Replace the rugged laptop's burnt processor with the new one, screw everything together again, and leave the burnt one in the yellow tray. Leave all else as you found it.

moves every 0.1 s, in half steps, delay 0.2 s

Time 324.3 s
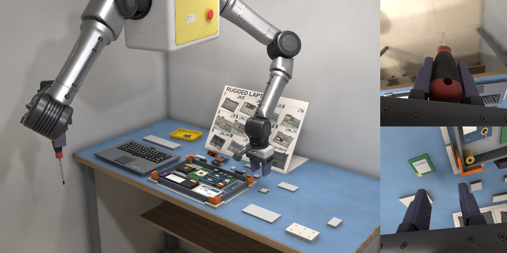C520 R568695647511599510431500573042e588585686 L392650615500600500455500589031e412598536

R502506496498496500500
hold
hold
hold
hold
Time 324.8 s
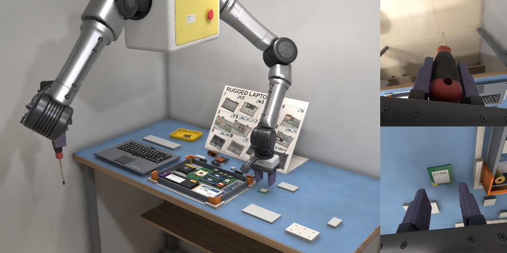C520 R571700642510599511423501564042e585589682 L392650615500600500455500589031e412598536

R500514500502502500500
R502526498
R500532496
R500530498
R500522500
R500514500
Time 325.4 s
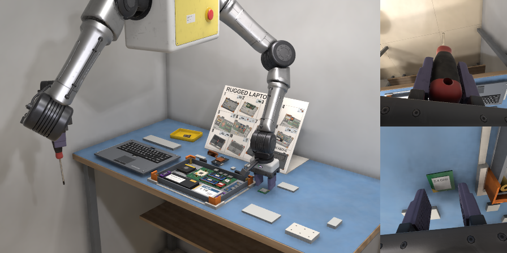C520 R571704642510599512424500565042e582591680 L392650615500600500455500589031e412598536

hold
hold
R502504500502500498497
hold
R502504500500500500500
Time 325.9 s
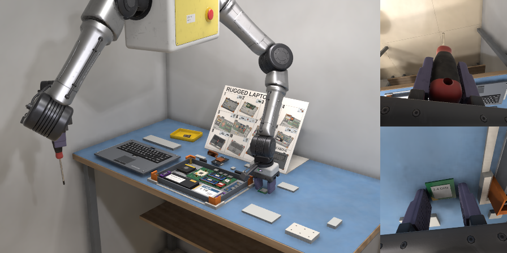C520 R571707642510599512424500565042e581593678 L392650615500600500455500589031e412598536

R502504500500500500497
hold
R500504502500500500497
hold
R500504502500500500497
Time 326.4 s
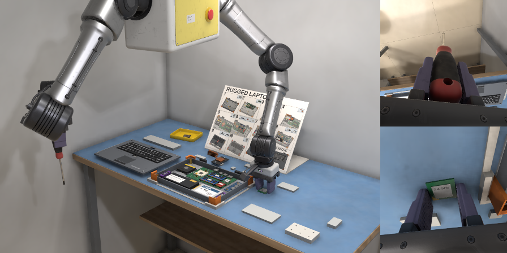C520 R571707641510599512424500565038e581593678 L392650615500600500455500589031e412598536

hold
R500504502502500498500
R500502502
R500492502
R500480502
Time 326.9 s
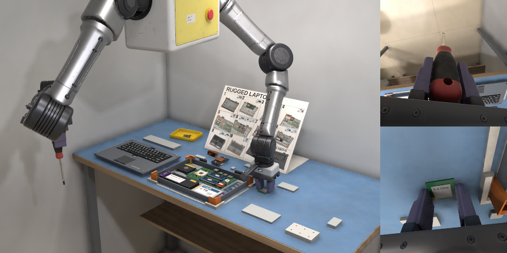C520 R571707641510599512424500565034e581593678 L392650615500600500455500589031e412598536

R500468500
R500464500
R500476500
hold
hold
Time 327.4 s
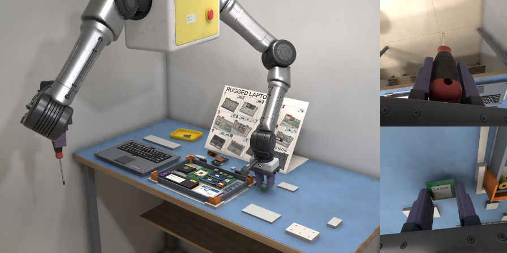C520 R571702642511599512424500565034e584590680 L392650615500600500455500589031e412598536

R500500498
R500498500500502500500
R496488502500512500500
R489476505500526500500
R481458508500546500500
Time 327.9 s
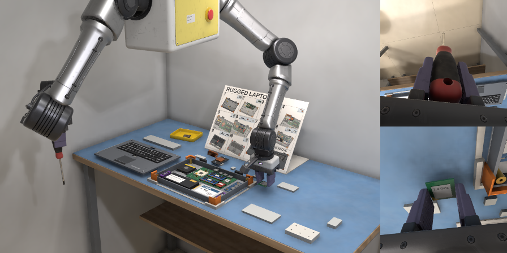C520 R571700642511599512425500566034e585589680 L392650615500600500455500589031e412598536

R473442513500564502500e527464521
R470436516500574502500e520474548
R464438518502578502500e508488566
R454452522502582500500e498500565
R445466525500582500500e491508558
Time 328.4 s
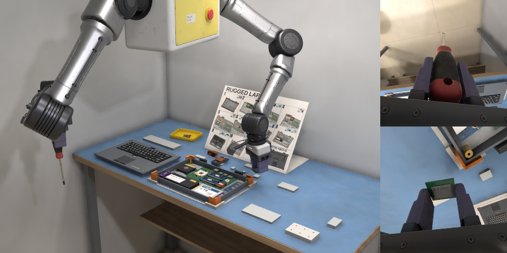C520 R565687645515599505468500595034e590581686 L393650615500600500455500589031e412598536

R433484530500580500500e492510531
R427496533500580500500e497506504
R425500533500582502500e498504486
R426500535500580502500
R424500537500580500500
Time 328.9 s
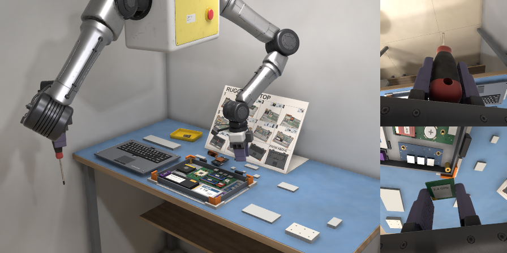C520 R548680652515599494541499591034e589582696 L392650615500600500455500589031e412598536

R424502535500580500500
R424502535502580502500
R426504535502580502500
R433516532500580502500e479524444
R441530527500580502500e472528439
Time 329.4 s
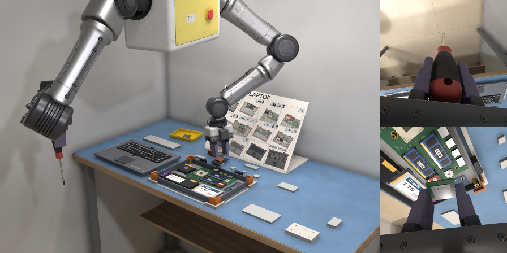C520 R528681662506599486592499538034e588585687 L392650615500600500455500589031e412598536

R453550524502580500500e463532430
R462564517502580500500
R466568516500576502500
R472564516500570502500
R479548513502554500500
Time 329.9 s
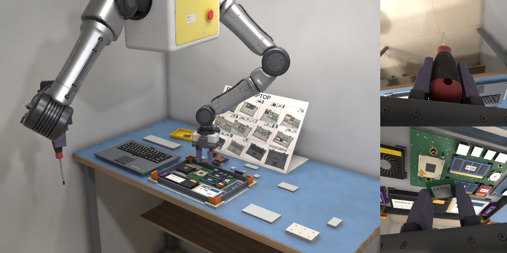C520 R514693668495599486594500465034e579593669 L392650615500600500455500589031e412598536

R487532506502534500500
R492516503500516500500
hold
hold
hold
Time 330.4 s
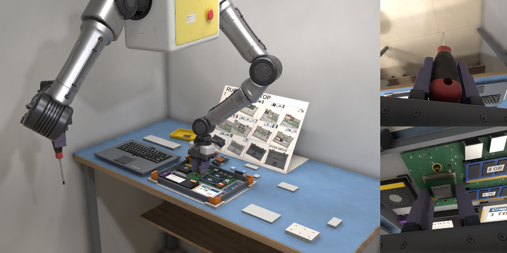C520 R510702670490599489575500434034e569598658 L392650615500600500455500589031e412598536

R500504500
R500508500500500502500
R498510498
R498508498
hold
R500502500
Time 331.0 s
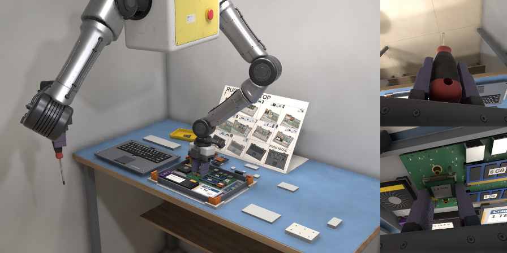C520 R510704670489599489575501434034e569599658 L392650615500600500455500589031e412598536

hold
hold
R500500500500500500504
hold
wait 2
R500498500
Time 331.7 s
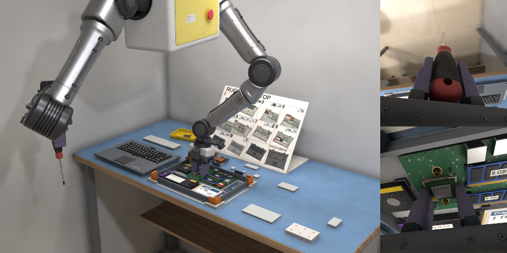C520 R510704670490599489575500434034e568599658 L392650615500600500455500589031e412598536

R500488500
R500476500e514488502
R500472500
R500474500
R500484500
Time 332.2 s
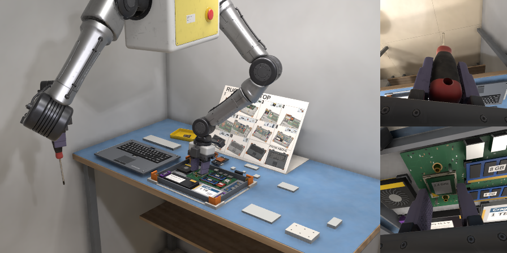C520 R510702670489599489575501434038e570598658 L392650615500600500455500589031e412598536

R500494500
hold
hold
R502490504502488502540
R507476511504474502540
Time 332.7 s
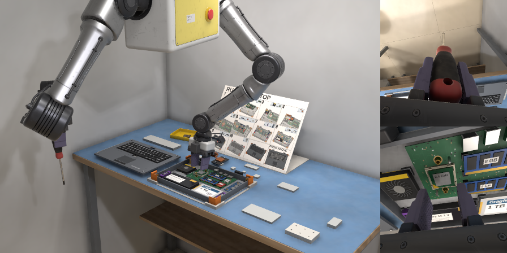C520 R510698670490599489575500434038e571596658 L392650615500600500455500589031e412598536

R519462526506456499540
R525456537508440499540
R532466550510430501535e547480605
R539478560510426501500e541480622
R545490569510424501500e529478627
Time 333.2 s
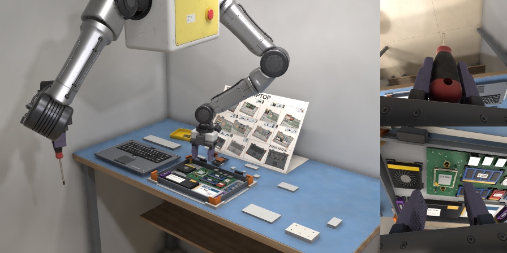C520 R514690676493599491594504466060e578593668 L392650615500600500455500589031e412598536

R545498571512424501500e519474625
R545508571512424501500
R540516566510424501500
R533530556510428501500
R528542545510434501500
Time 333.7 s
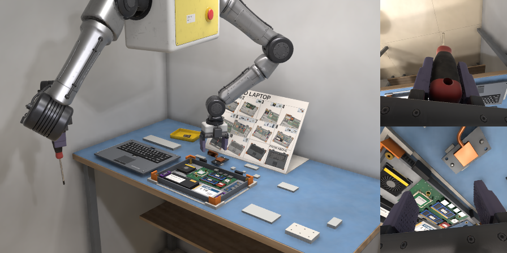C520 R526689694496600498593504536081e586587700 L392650615500600500455500589031e412598536

R519540528508448499500
R510530517506466499500
R505516507502484500500
hold
hold
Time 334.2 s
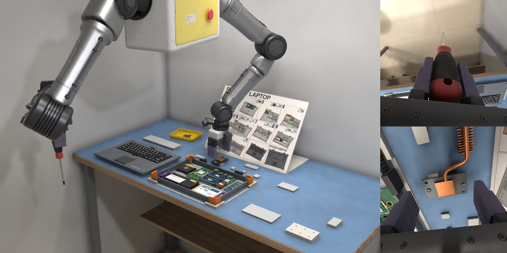C520 R531698703496600504566500575081e581587715 L392650615500600500455500589031e412598536

hold
R498514500
R498528500
R498536500
R500534500
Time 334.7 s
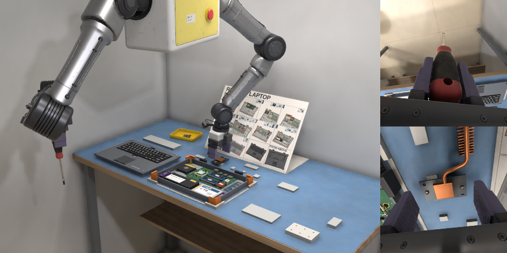C520 R531700704496600503566500575081e580588715 L393650615500600500455500589031e412598536

R500526500
R500514498
R500506500
hold
hold
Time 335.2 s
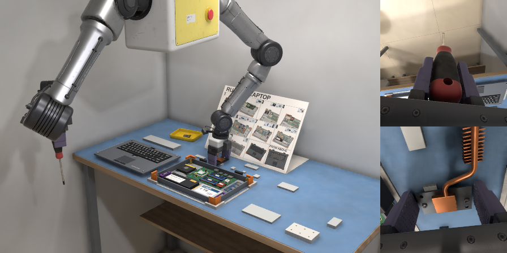C520 R531707703496600503566500575081e577593713 L392650615500600500455500589031e412598536

hold
R500500500500502500460
R500500500500502500460
R500500500500500500460
R500500500500500500460
R500500500500500500490
R500500500500500500490
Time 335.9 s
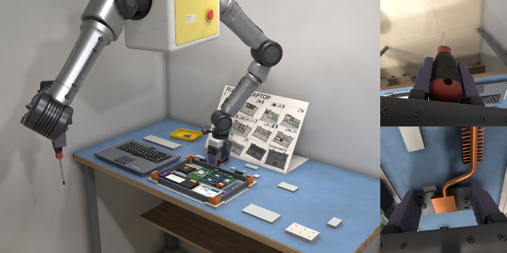C520 R531707703496600503567500575072e577593712 L392650615500600500455500589031e412598536

R500498500500500500490
R500494500
R500484500
R500472500
R500466502e512478517
R500468502e510480517
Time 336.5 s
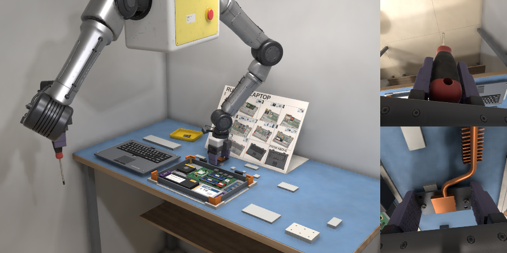C520 R531705703496600503567500575072e578592713 L392650615500600500455500589031e412598536

R498478500
hold
hold
hold
hold
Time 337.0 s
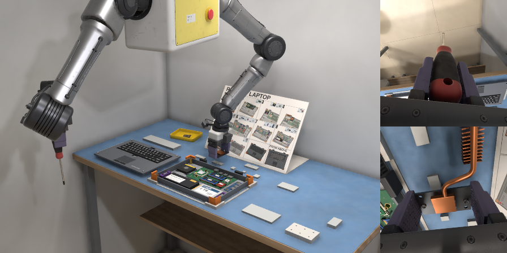C520 R531699703496600503567500575072e580588716 L392650615500600500455500589031e412598536

R500488500
R498476496
R490466483500498498500
R476460465
R461468440498500498500
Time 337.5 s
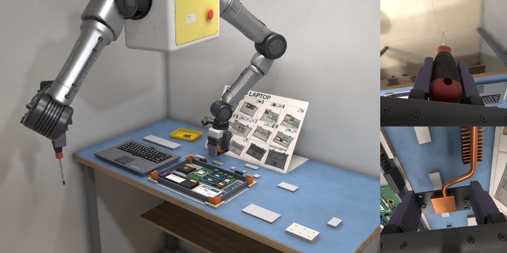C520 R530696703496600503567500575072e581586716 L392650615500600500455500589031e412598536

R450480423498500498500
R443494414498500496500
R443504414498500496500e471550441
R449518426496500498500
R458530439
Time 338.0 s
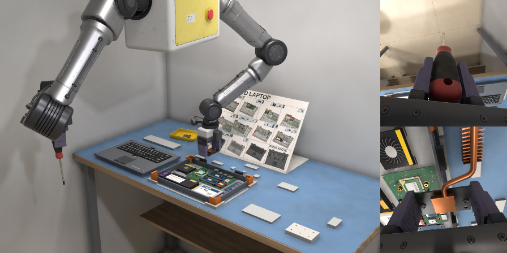C520 R519690685499600501566500575072e581591706 L392650615500600500455500589031e412598536

R473540459498498498500
R487546477
R495538495
R500524500
R502510500
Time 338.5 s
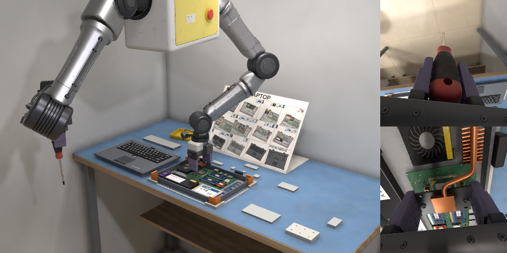C520 R511700673500600500565500576072e572602695 L392650615500600500455500589031e412598536

R500502500
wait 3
R500504500
R500506500
R500510500
R500510502
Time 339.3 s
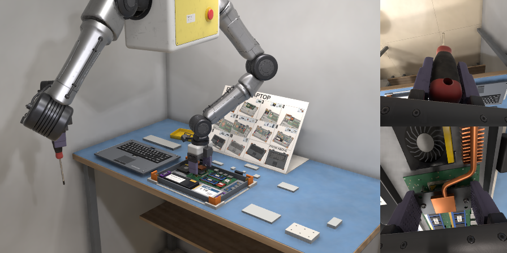C520 R511702673500600500565500576072e570603694 L392650615500600500455500589031e412598536

R498508500
R500506500
hold
hold
hold
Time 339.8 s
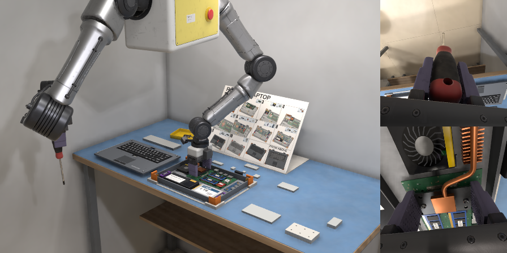C520 R511704673500600499565500576072e569604694 L392650615500600500455500589031e412598536

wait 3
R500500500
R500502500
R500506500
R500506500
hold
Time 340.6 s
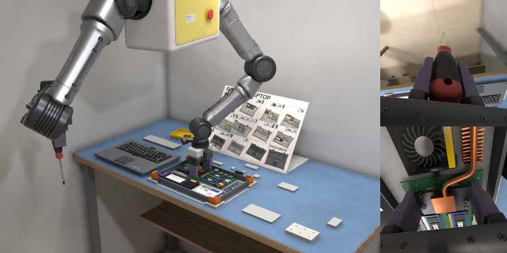C520 R511705673500600500565500576072e569604694 L392650615500600500455500589031e412598536

hold
R500504500500502500510
hold
R500504500500500500500
hold
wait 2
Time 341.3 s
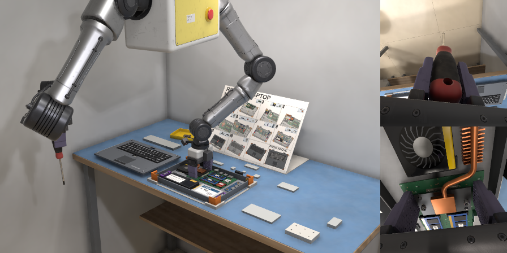C520 R511706673500600500566500575082e568605693 L392650615500600500455500589031e412598536

R500492500 L505500509500506500500
R500478500 L513502525500516500500
R497462510500502500500 L526504551500532500500
R489448526502508502500 L544508581500548500500
R474442551506516503500 L555510604500562500500
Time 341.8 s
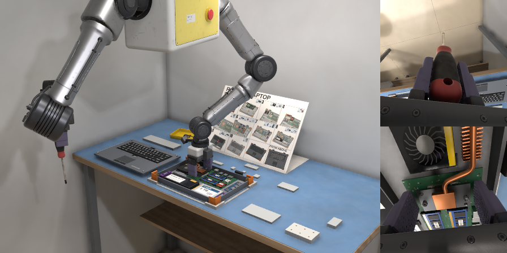C520 R511703673500600500566500575082e569604693 L394650618500600500462500593031e412599538

R461448577509526505500e508490529 L560512612500568500500
R447456599509532507500 L560510614500570500500
R441460612511536507500 L561510618500572500500
R443464612511536507500 L563510617500572498500e482518619
R446466605511536507500 L562510613500572498500
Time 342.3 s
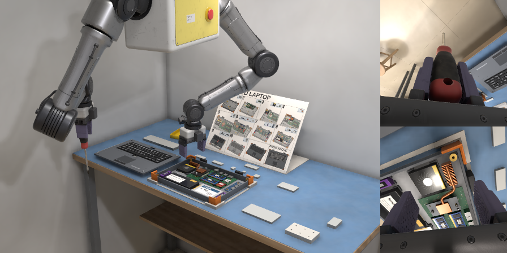C520 R501689692496600506580499560082e572601700 L409653646499600500521500598031e408609561

R454470590511530507500 L560510612500570500500
R469480564509520505500 L557510606502564500500
R482488536504512503500 L549506587502554498500
L533502560500538498500
L516502534500522500500
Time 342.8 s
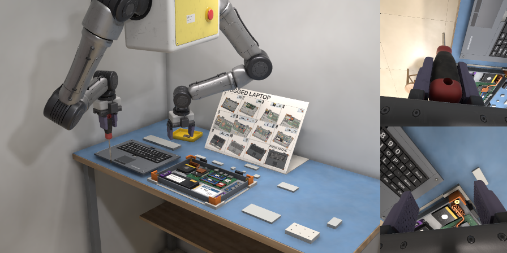C520 R490682715494599516593500537082e568603704 L425656676500600500575500566031e406612593

hold
L502500500
L500498498
hold
B497500496
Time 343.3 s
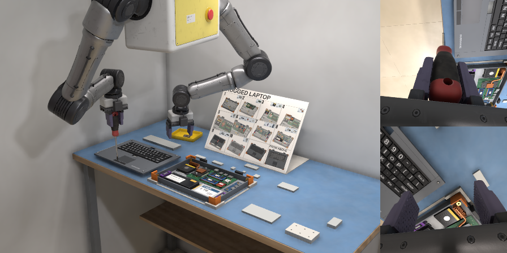C520 R489681715494598516593500536082e568604704 L428657682500600500583500555031e407611603

L500500500 B489502486
B478504472
B466505458
B455506446
B447506436
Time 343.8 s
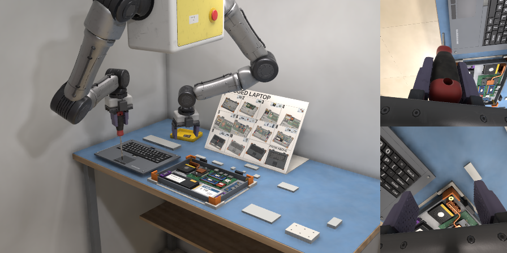C520 R498681711494598517595500531082e574604698 L436657682500600500586500551031e409611604

B442504429
B439501426
R500500502 B439497426
B443494430
B449493437
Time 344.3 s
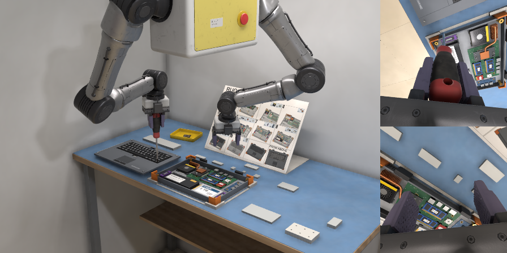C520 R542681688499598517600500506082e609604659 L474657675500600500596500528031e427611606

B457492446
B468491458
B479493472
B491497487
hold
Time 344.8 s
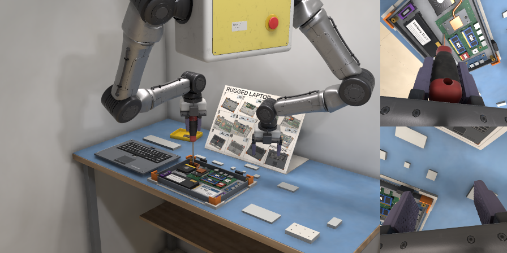C520 R576681666502598517599500486082e637604620 L506657666500600500600500508031e448611608

hold
hold
hold
hold
hold
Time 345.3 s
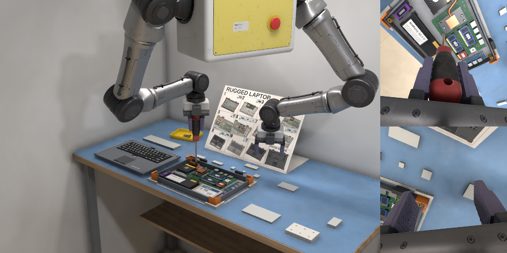C520 R577681665503598517599500485082e639604616 L507657666500600500600500507031e450611608

L500522504500502500500
L499542506
L500534504500502500500
L500512502
hold
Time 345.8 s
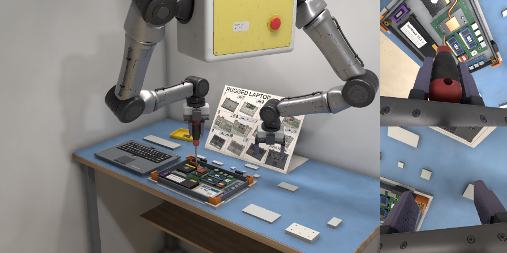C520 R577681665503598517599500485082e639604616 L507662667500600500600500506031e451612608

L500500500
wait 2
L500508500
L500516500500502500500
L502514500500510500500
L500506500500524500500
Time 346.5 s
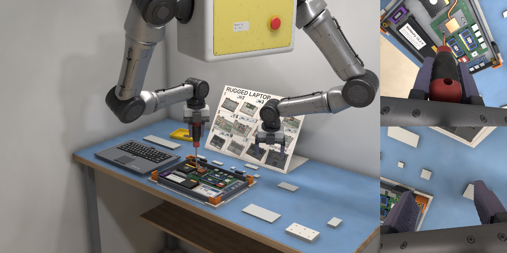C520 R577681665503598517599500485082e639604616 L507664667500600500600500505031e451612608

L500506498500558500500
L500504498500592500500
L500504498500608500500
L500504498500612500500e469460546
L500504498500614500500
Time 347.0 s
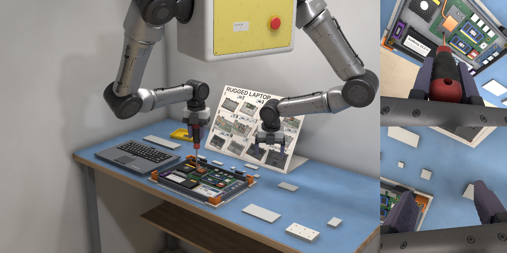C520 R577681665503598517599500485082e639604616 L508665667500600500594500465031e448609612

L500504498500612500500
L500504498500612502500
L500504498500612502500
L500504498500612500500
L498504498500612500500e489456544
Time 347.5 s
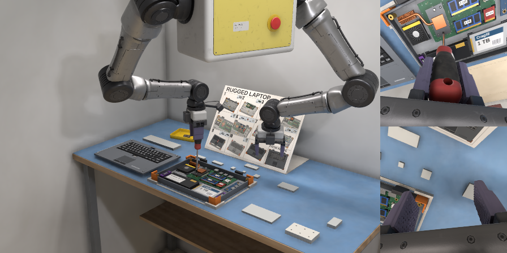C520 R577681665503598517599500485082e639604616 L508665667500600500519499402031e442598624

L500504498502614500500
L500504498502614502500
L500504498502612502500
L498504498502612500500
L498504500500614500500
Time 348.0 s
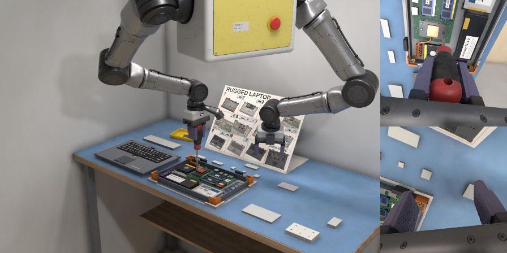C520 R577681665503598517599500485082e639604616 L508665667500600499425500434031e439587635

L498504500500614500500
L500504500502612502500
L500504498502612500500
L500504500502612500500e522458536
L500504500502606500500
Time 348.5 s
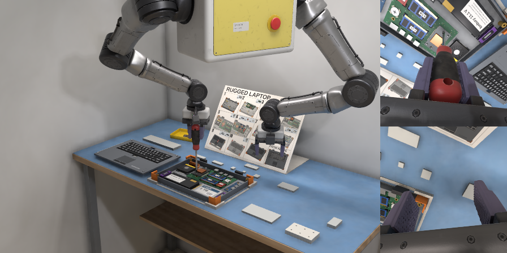C520 R577681665503598517599500485082e639604616 L507665667500600499405501530031e441576644

L500504500502568500500
L500504500502526500500
hold
hold
L500494500502492500500
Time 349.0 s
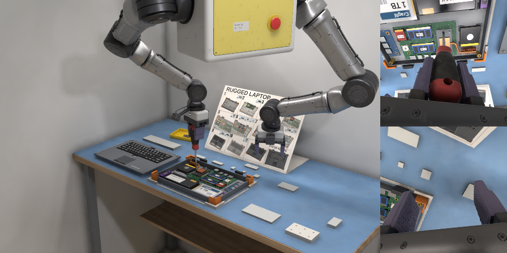C520 R577681665503598517599500485082e639604616 L507665667500600499447501585031e445568651

L498486500502478500500
L500486500500440500500
L500492498500400500500
L502494498500382500500
L502496498500378500500
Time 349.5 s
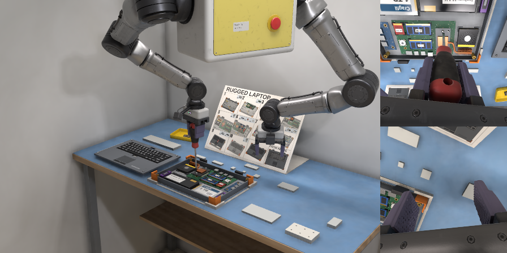C520 R577681665503598517599500485082e639604616 L507663667500600500430500572031e443569649

L502496500500378500500
L502496500502380500500
L500498500502380500500
L500500500500378500500e498542464
L502500500500378500500
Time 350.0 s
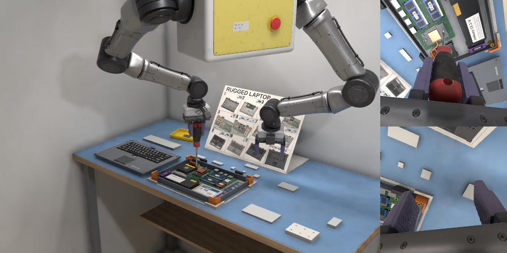C520 R577681665503598517599500485082e639604616 L508662666500600500405500469031e438581639

L502500502500378500500
L502500500500378500500
L500500502500378500500
L500500502500380500500
L500502502500380500500
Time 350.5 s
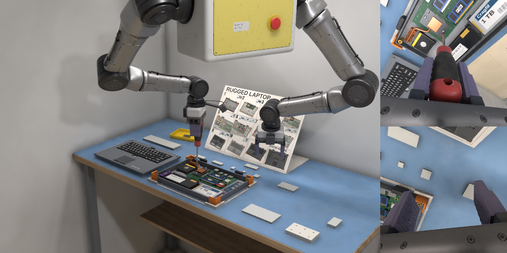C520 R577681665503598517599500485082e639604616 L508662666500600500487500401031e439593628

L500500502500378502500
L500500500500378502500e525540457
L500500500502378500500
L498500500502378500500
L498500500500380500500
